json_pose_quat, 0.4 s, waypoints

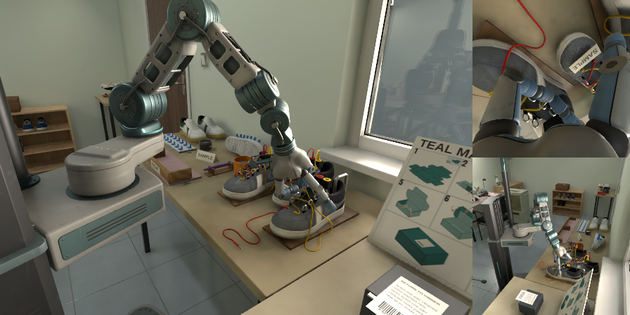R 450 -329 85, 39 -15 -91, 85 -32 42, 0, tips 0 -7 128, 116 0 145, 0 8 128, -116 0 145. Base. Camera -229 -583 456, 77 54 -35, 58 -82 0
{"arm": {"position": [0.450, -0.329, 0.085], "rotation": [0.178, 0.802, 0.557, 0.121], "gripper": 0.000, "thumb": [0.000, -0.007, 0.128], "index": [0.116, 0.000, 0.145], "middle": [0.000, 0.008, 0.128], "ring": [-0.116, 0.000, 0.145]}, "base": [0.000, 0.000, 0.000]}

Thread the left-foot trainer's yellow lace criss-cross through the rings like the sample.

{"arm": {"position": [0.456, -0.301, 0.118], "rotation": [0.170, 0.803, 0.561, 0.111], "thumb": [0.000, -0.004, 0.124], "index": [0.105, 0.000, 0.152], "middle": [0.000, 0.002, 0.123], "ring": [-0.105, 0.000, 0.152]}}
